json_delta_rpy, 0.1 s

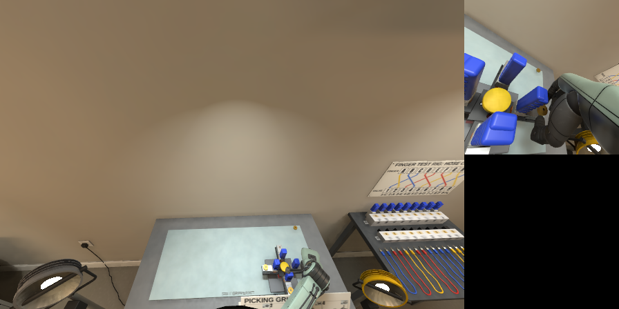R 480 -335 112, -3 -12 -99, 95 -30 1, 17, tips 22 31 129, 23 82 130, 8 52 89, -13 48 79. Base. Camera 117 6 1071, 80 5 -60, 7 -100 0

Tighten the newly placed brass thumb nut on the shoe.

{"arm": {"rotation": {"roll": 1.3, "pitch": -0.1, "yaw": 2.7}}}
